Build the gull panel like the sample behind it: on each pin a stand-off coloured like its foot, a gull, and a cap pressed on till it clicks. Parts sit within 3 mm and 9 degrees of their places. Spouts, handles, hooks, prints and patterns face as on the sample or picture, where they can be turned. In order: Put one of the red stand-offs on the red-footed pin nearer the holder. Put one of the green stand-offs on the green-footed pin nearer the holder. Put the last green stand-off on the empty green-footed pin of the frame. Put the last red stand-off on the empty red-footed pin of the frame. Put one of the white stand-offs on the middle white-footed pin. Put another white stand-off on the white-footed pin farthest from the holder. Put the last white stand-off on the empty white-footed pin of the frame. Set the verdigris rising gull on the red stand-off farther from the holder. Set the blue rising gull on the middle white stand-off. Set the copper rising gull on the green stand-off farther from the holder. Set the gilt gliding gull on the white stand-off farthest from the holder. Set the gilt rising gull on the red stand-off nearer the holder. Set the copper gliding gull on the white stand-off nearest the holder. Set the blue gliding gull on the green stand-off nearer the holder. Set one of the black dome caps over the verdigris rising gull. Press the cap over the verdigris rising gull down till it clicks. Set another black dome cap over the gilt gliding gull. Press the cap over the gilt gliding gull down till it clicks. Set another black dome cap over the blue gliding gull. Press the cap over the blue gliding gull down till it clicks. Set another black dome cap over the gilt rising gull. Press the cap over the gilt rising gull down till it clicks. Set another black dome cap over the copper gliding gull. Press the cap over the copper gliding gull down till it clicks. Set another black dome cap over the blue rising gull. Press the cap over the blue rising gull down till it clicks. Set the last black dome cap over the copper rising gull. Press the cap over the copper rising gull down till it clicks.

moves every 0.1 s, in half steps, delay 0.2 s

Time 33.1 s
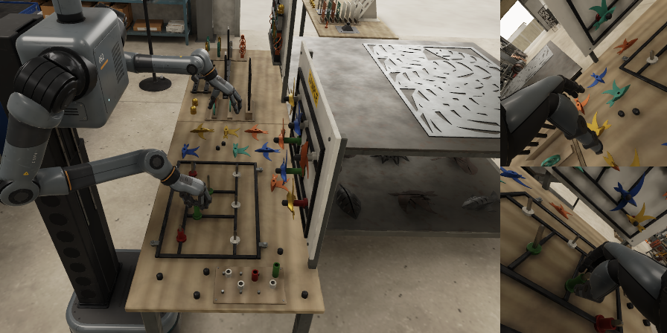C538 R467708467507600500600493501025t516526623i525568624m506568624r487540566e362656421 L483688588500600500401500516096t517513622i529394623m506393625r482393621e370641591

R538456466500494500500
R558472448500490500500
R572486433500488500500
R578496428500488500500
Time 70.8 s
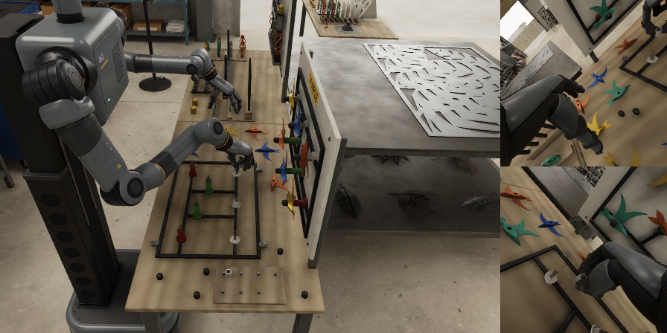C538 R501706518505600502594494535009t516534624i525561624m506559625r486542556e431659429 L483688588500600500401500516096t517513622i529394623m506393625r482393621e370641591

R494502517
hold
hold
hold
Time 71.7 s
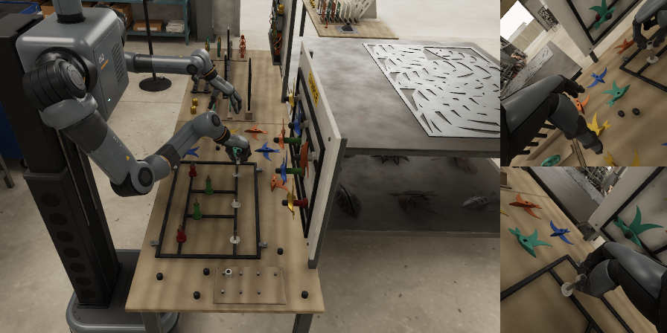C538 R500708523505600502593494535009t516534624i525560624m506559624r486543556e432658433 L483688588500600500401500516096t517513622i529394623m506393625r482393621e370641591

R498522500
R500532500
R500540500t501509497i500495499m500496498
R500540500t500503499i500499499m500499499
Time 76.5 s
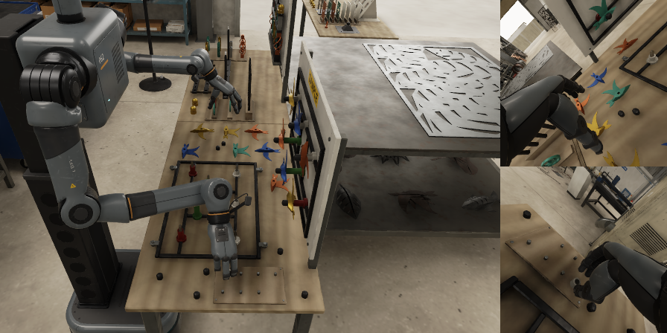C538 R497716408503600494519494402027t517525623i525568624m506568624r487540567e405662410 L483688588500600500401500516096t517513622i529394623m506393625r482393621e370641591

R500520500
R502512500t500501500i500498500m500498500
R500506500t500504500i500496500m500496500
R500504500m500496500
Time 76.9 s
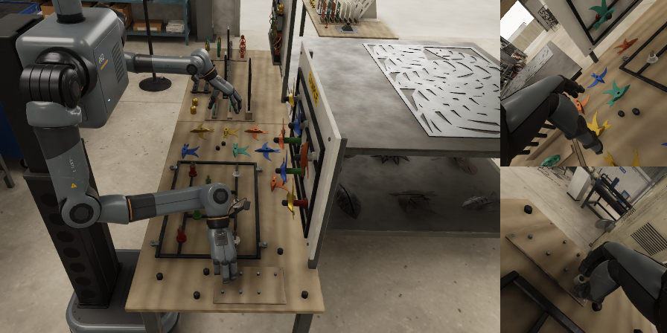C538 R497720407503600493519493402026t517525623i525568624m506568624r487540567e405662411 L483688588500600500401500516096t517513622i529394623m506393625r482393621e370641591

Ri500496500m500496500
Rt500503500i500496500m500496500
Ri500496500m500496500
Rt500503500i500496500m500495500
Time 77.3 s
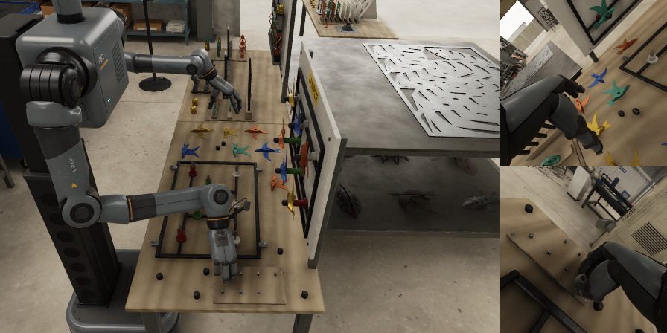C538 R497720408503600493519493402017t517529623i525562624m506562624r487540567e405662411 L483688588500600500401500516096t517513622i529394623m506393625r482393621e370641591

Rt500503500i500496500m500495500
Rt500504500m500495500
Rt500499500i500501500m500498500
Rt500504499i500498499m500499499r500500499
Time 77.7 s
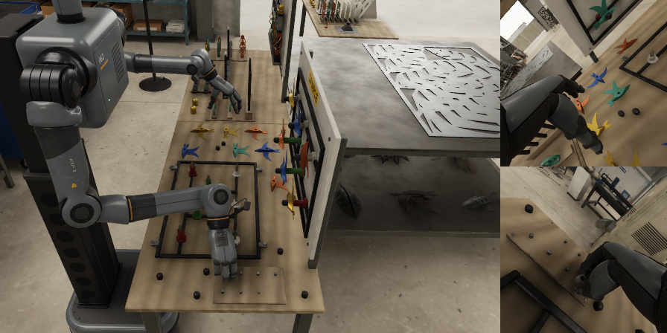C538 R498720408503600493519493402013t517530624i525560625m506558625r487540567e405662411 L483688588500600500401500516096t517513622i529394623m506393625r482393621e370641591

Rt501508498i500496499m500498498r500500497
Rt501511497i500494498m500496498
R500498500r500500497
R500486500r500500497
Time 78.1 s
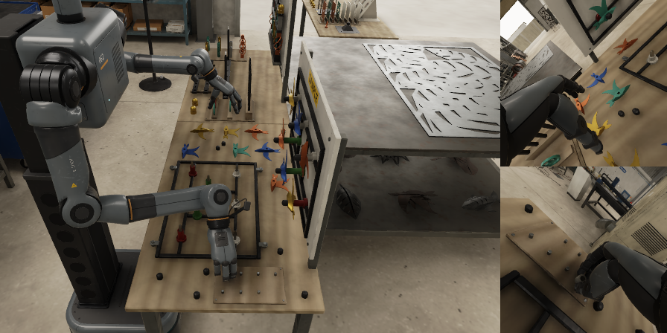C538 R497720408503600493519493402011t517531623i525560625m506557624r487540564e405662411 L483688588500600500401500516096t517513622i529394623m506393625r482393621e370641591

R502470504500498500500r500500497
R503462530500486500500r500500497
R506460561500472500500t501506499i500495499m500498499r500500497e497498494
R507456583500462500500e501498494
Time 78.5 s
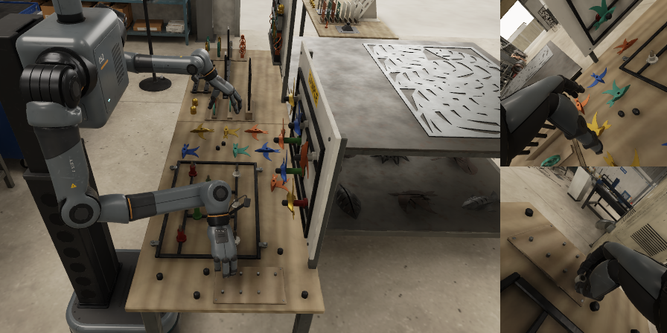C538 R498715410503600493523493403010t517531623i525560624m506557624r487540561e404662410 L484688588500600500401500516096t517513622i529394623m506393625r482393621e370641591

R510456596500456500500r500501498e506498499
R511468600500454500500r500501498e512500501
R510482594500456500500e516500504
R507496569500468500500t501508498r500501499
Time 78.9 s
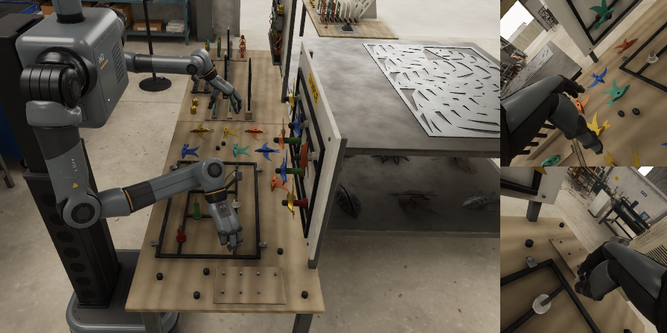C538 R500707430505600494552492415011t517531623i525560625m506557624r487541558e405662410 L483688588500600500401500516096t517513622i529394623m506393625r482393621e370641591

R505506543500480500500t501509498i500494498r500501499
R502506520t501508498i500495498
Rt501507498
hold
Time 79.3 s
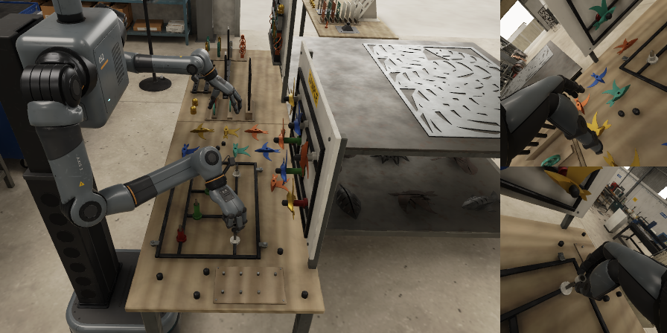C538 R501707441505600494566492425011t517531623i525560625m506557624r487542557e407662411 L483688588500600500401500516096t517513622i529394623m506393625r482393621e370641591

hold
hold
hold
R500508498502500500500
R500516496504500500500
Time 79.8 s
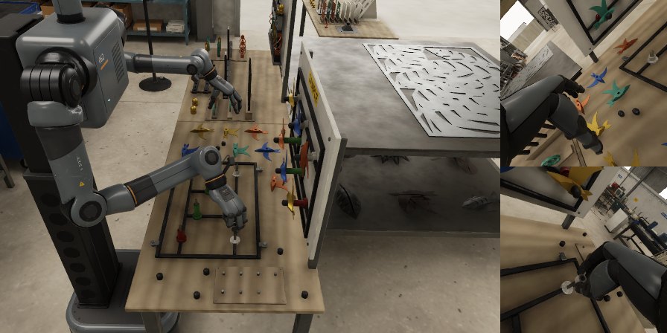C538 R501707441505600494565492425011t517531623i525560624m506557624r486542557e407662411 L483688588500600500401500516096t517513622i529394623m506393625r482393621e370641591

R500520496
R500522498
R500530500
R500540502t501505499i500497499m500499500
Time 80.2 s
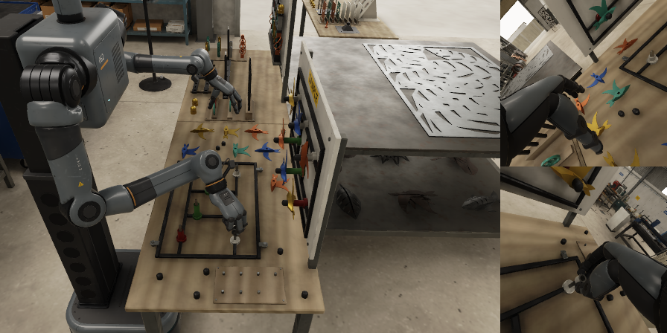C538 R501712440505600496565494425011t517531623i525560624m506557624r486542557e406662411 L483688588500600500401500516096t517513622i529394623m506393625r482393621e370641591

R500540502t500502500i500499500
R500530500t500499500i500501500m500501500
R500516500t500499500i500501500m500501500
R500506500t500498500i500502500m500502500
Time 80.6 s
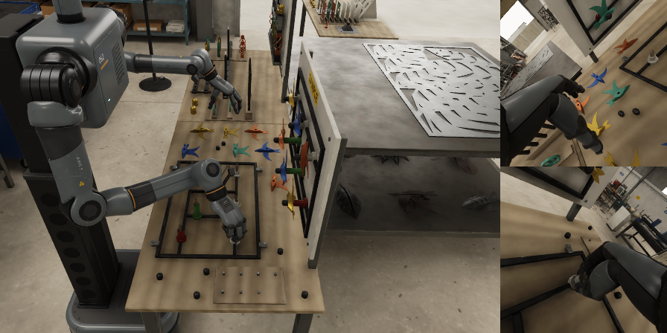C538 R501719440505600496566494425012t516530624i525560625m506557624r486542557e406663412 L483688588500600500401500516096t517513622i529394623m506393625r482393621e370641591

R500502500t500498500i500502500m500503500
Rt500495500i501506500m500508500r500499502
Rm500509500r500499505
Rt500498500r500498506
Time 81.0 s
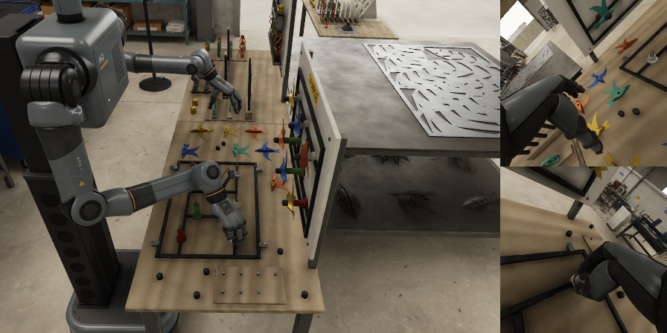C538 R501720440505600496566494425018t516527624i525563625m506561624r487542557e406663412 L483688588500600500401500516096t517513622i529394623m506393625r482393621e370641591

Ri500502500r500499506
Rr500499505 Lr500502500
Lr502520501
Rr500500502 Lr504551488
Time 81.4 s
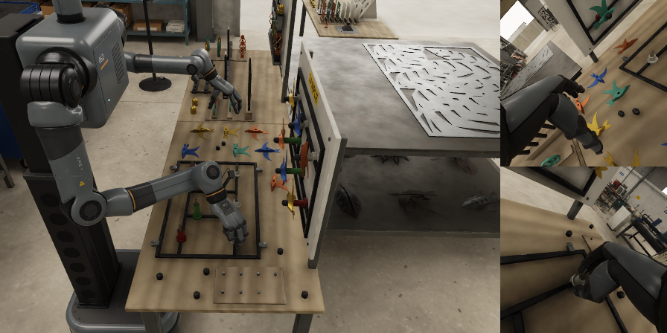C538 R501720440505600496566494425026t516525624i525568625m506568624r487540565e406663412 L483688588500600500401500516096t517513622i529394623m506393625r482395621e370641591

Lr505562459
Lr503544448
Lr501516459
Lr500502482
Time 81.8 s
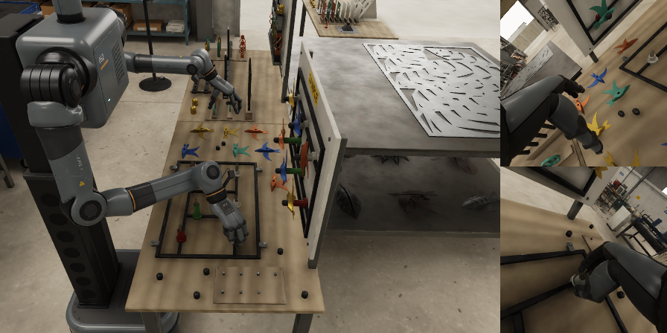C538 R501720440505600496566494425026t516525624i525568625m506568624r487540566e406663412 L483688588500600500401500516096t517513622i529394623m506393625r487460578e370641591

hold
R500498500 L500502498t500498501i500502501m500503500r500500498
R500486500 L505510490500498500500t500492502i499508501m500508500
R500470500e501496490 L510524479500496498500t500489502i499511501m500512500
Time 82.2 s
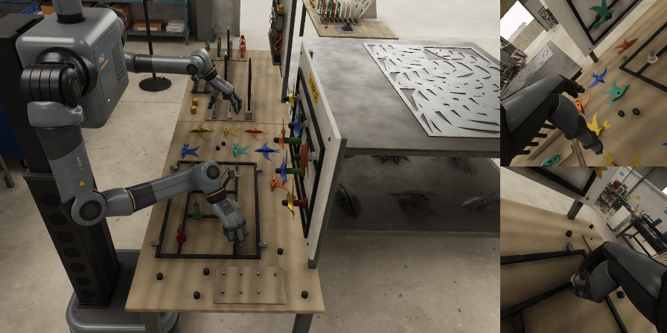C538 R501719440505600496566494425026t516525624i525568625m506568624r487540566e406663412 L484689588500600500401500516096t517512622i529395624m506395625r487460567e370641591

R500454498 L520544462500492498500t500490501i499512500m500512500
R499446492500496500500 L528564447500490498500t500488500i499511500m500512500
R492456463500482500500 L533572437500488496500t500490500i499512500m500512500
R487470432502468500500 L533574433500488496500t500490500i499512500m500512500
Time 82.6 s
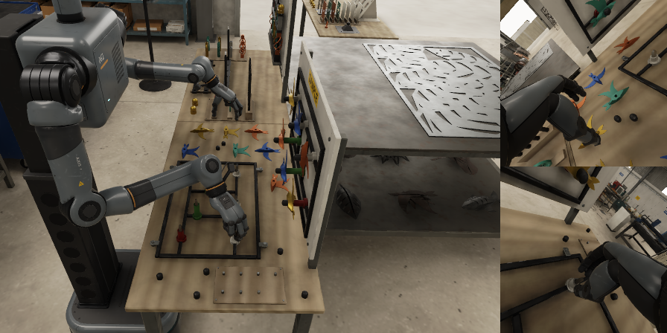C538 R501709439505600496568494427026t516525624i525568625m506568624r487540566e406662410 L489700579501600500400501509071t517497624i527411625m506410625r487460567e374647585

R482478410502460502500e448454400 L531570435500488496500t500489500i499512500m500512500
R478478403500456502500e447438392 L528564441502490496500t500490500i499512500m500512500
R478476401500452500500 L521546458502492496500t500490500i499511500m500512500
R480474403500452500500 L513528477t500491500i500505500m500505500
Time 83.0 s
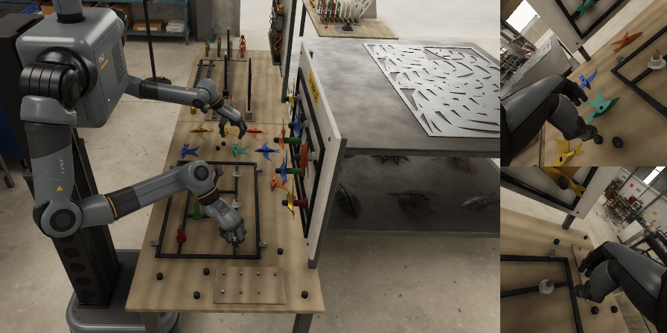C538 R497705422505600498584495447026t516525624i525568625m506568624r487540566e396653390 L495713567503600500400503502047t517487624i526424625m506423625r487460567e380657572

R480472403500454502500 L505514492500498498500t500499500i500501500m500501500
R478472403500454502500e469382416 Lt500492499i499506499m500505499r500500499
R480474403500454502500e480368423 L500500500t500498500i500502500m500502500r500500499
R480478405500454502500e497362437 Lt500496499i500502499r500500501
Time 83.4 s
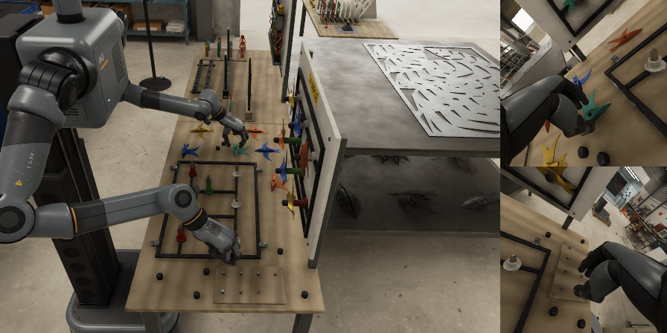C538 R492699399503600499599497484026t516525624i525568625m506568624r487540566e386631371 L497716564505600501400505500030t517478624i525432624m506431624r487460566e381659568

R482480410500456502500e511364453 Lt501485497i500506499m500507498r500500498
R484482420500462500500e532370467 Lt500498500i500499500m500499500r500500501
R490486443500472500500e534400482 Lm500499501
R494492465500484500500 Lm500496501r500500501
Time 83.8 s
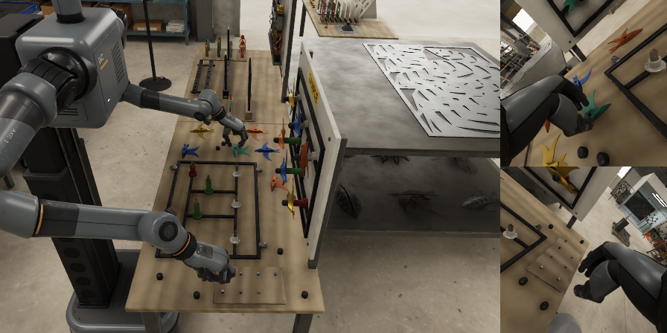C538 R488695382502600500599498512026t516525624i525568625m506568624r487540566e388602360 L497716564505600501400505500017t518469622i525435624m506435623r487460566e381659568

R498496484500494500500
hold
hold
hold
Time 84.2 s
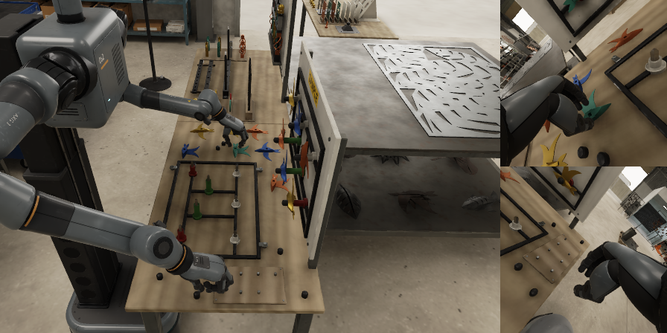C538 R487694378502600500598498519026t516525624i525568625m506568624r487540566e391594359 L497716564505600501400505500027t517475624i525431624m506431624r487460567e381659568

L500510500
L502520500498500502500
L502522500
L500516500t500497500i500502500m500503500
L498510500t500495500i500504500m500505500
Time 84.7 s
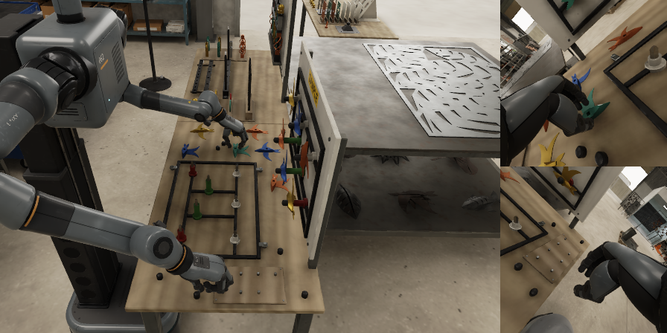C538 R487694378502600500598498519026t516525624i525568625m506568624r487540566e391595359 L497720564504600500400504500027t517475624i525431624m506431624r487460567e382660568

R498500500 L498506500t500495500
Lt500495500i500504500m500505500
Lt500496500i500504500m500505500
Lt500501500i500504500m500500499
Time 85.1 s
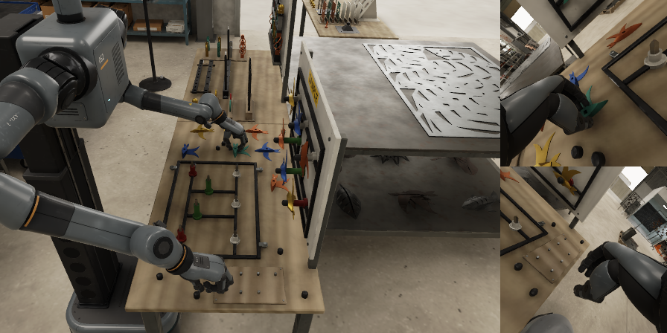C538 R487694378502600500598498519026t516525624i525568625m506568624r487540566e391595359 L497721564504600500400504500019t517470624i525435624m506435625r487460567e382660567

Lt500497499i500501500m500501499
Lt500492497i500501499m500502498r500500498
Lt501488497i500502499m500505499r500500497
Li500503499
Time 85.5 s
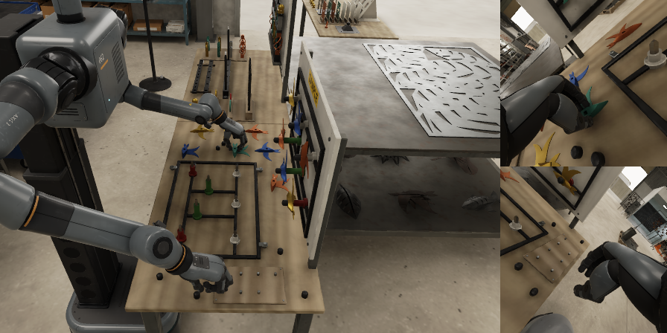C538 R487694378502600500598498519026t516525624i525568625m506568624r487540566e391595359 L497721564504600500400504500017t517471624i525437625m506436624r487460567e382660567

Lt501491498i500504499r500500497
Li500505499m500505498r500500497
hold
L500498500r500500497
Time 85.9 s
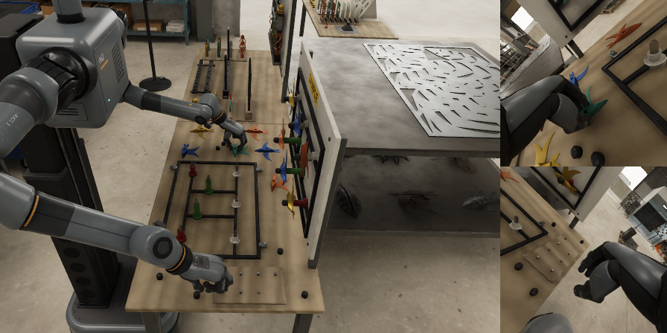C538 R487694378502600500598498519026t516525624i525568625m506568624r487540566e391595359 L497721564504600500400504500016t517469623i525436624m506437625r487460563e382660567

L498486498
L491472491
L471462469r500499498
L450456444
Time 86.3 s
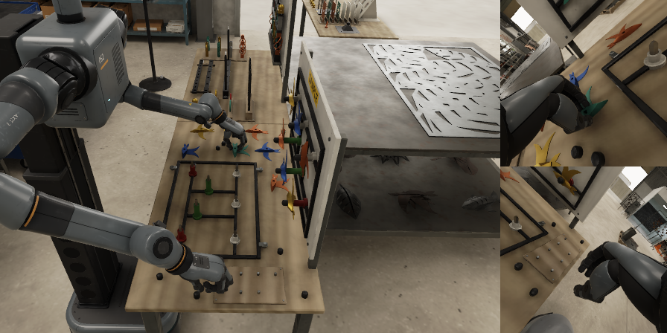C538 R487694378502600500598498519026t516525624i525568625m506568624r487540566e391595359 L496718563504600500400504500016t517469623i525436625m506437624r487460560e381660567

L437454431
L433452428r500499498
R500500500 L431454426
L429458426500500500500
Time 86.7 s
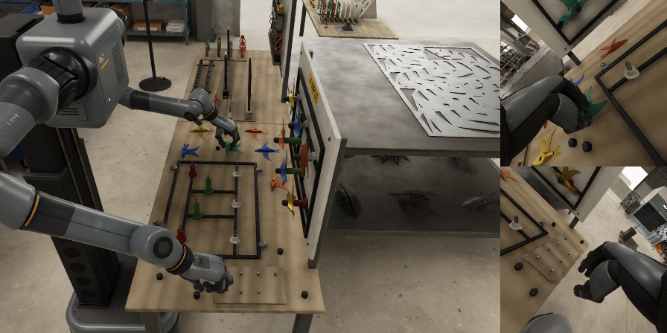C538 R487694378502600500598498519026t516525624i525568625m506568624r487540566e391595359 L485710552504600500400504500016t517469623i525436625m506437624r487459558e368658560

L428466424
L430474424e439468467
L432488424e445464484
L435500431e450464481
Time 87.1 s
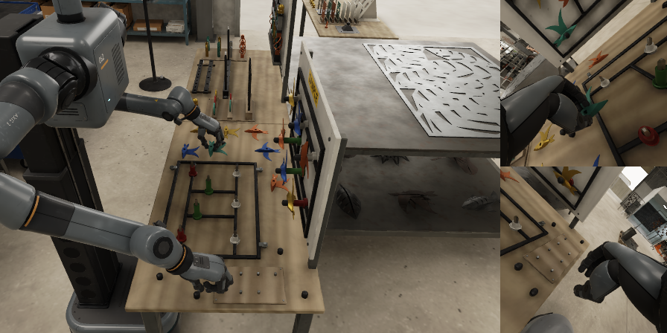C538 R487694378502600500598498519026t516525624i525568625m506568624r487540566e391595359 L470701536505600500400505499016t517469623i525436625m506437624r487458556e354652551

L451506448e462474480
L471506469e482486498
L487504487e495494510
Le499498506
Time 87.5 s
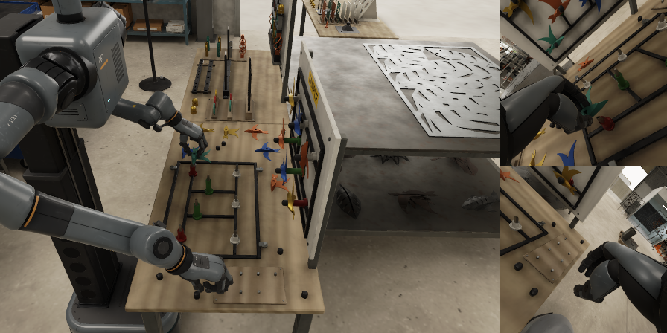C538 R487694378502600500598498519026t516525624i525568625m506568624r487540566e391595359 L458701523505600500400505499016t517469623i525436625m506437624r487458556e346646548

L500502500
hold
hold
hold
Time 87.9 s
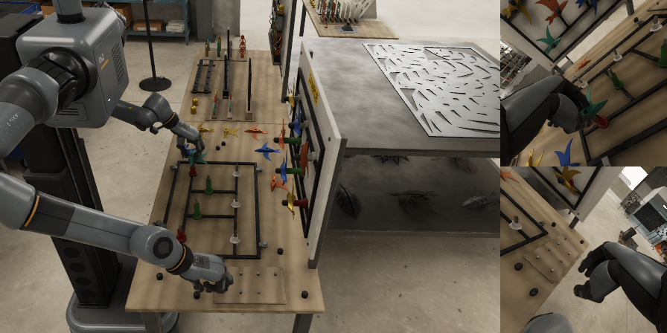C538 R487694378502600500598498519026t516525624i525568625m506568624r487540566e391595359 L457702522504600500400504499016t517469623i525436625m506437624r487458556e346646549

hold
L500506502502502498500
L500512502502502496500
L500516502500502496500
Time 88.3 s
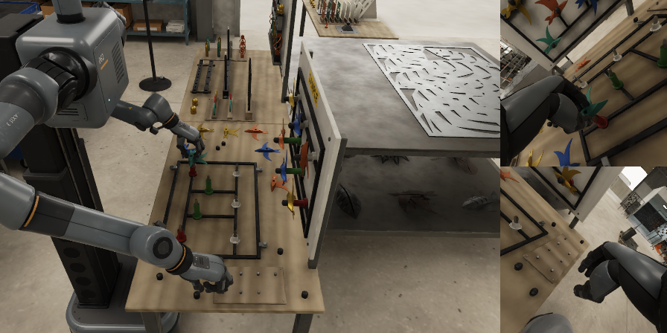C538 R487694378502600500598498519026t516525624i525568625m506568624r487540566e391595359 L457702522505600501400505500016t517469623i525436625m506437624r487458556e346646549

L500516500
L500520500
L500524500t501493498i500503499m500504499r500499500
L500524500t500498500i500501500m500501500r500499500
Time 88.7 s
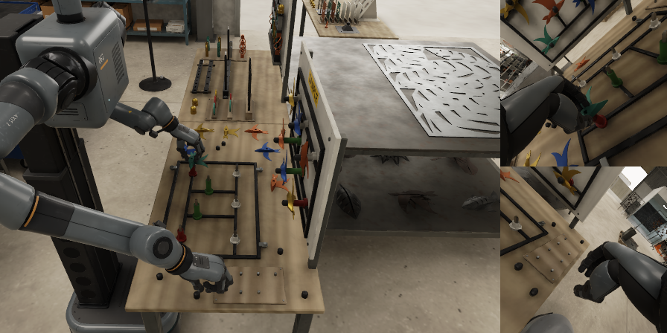C538 R487694378502600500598498519026t516525624i525568625m506568624r487540566e391595359 L457706522506600501400506501016t517469623i525436625m506437624r487458556e346646549

L500520500t500501500i500499500m500499500r500501500
L500512500t500501500i500499500m500499500r500501500
L500506500t500502500i500498500m500498500
Lt500502500i500497500m500498500
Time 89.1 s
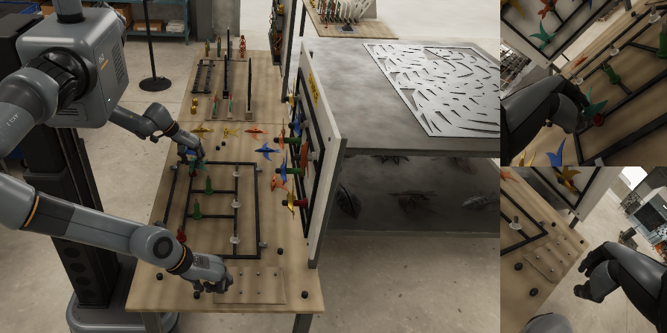C538 R487694378502600500598498519026t516525624i525568625m506568624r487540566e391595359 L457710522506600501400506501019t517471624i525435625m506435625r487458556e346646548

Lt500504500i500496500m500496500
Lt500504500r500501503
Lr500501505
L500498500r500501508
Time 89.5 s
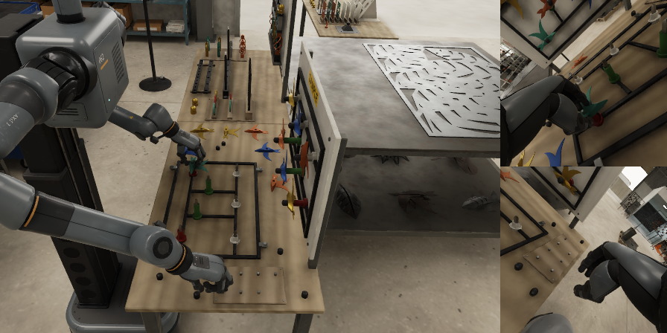C538 R487694378502600500598498519026t516525624i525568625m506568624r487540566e391595359 L457710522506600501400506501026t517474624i526431625m506432625r487459558e346646548

L500484500
L498470504r500500505
L491462525
L483466548
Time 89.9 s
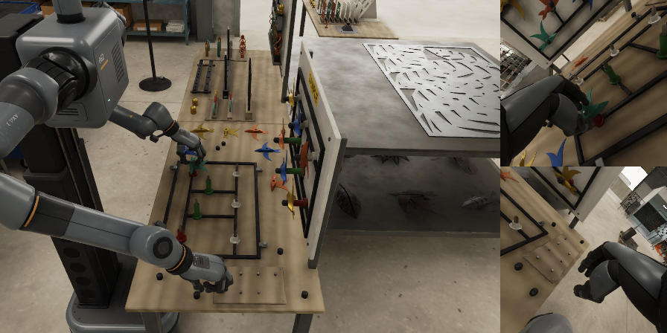C538 R487694378502600500598498519026t516525624i525568625m506568624r487540566e391595359 L457707522507600501400507501027t517475624i526431625m506431625r487460565e346646549

L472484575500500502500
L466508593
L465528597
L468540595500500502500
